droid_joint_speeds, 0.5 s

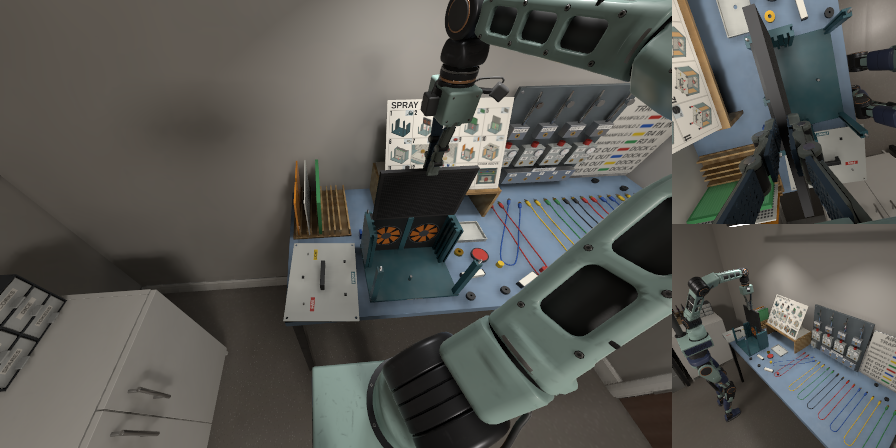R joints 73 39 89 91 -42 89 106, 471 -139 384, 0 -5 -100, -100 -1 0, 11. Torso joints 435. Base. Head -5 49. Camera -2 129 729, 66 -5 -75, -8 -100 0

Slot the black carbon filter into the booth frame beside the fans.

[0.01, 0.01, -0.04, 0.09, -0.01, -0.09, 0.04, 1.00, 0.000, 0.000, 0.000, 0.000, 0.00, 0.00]
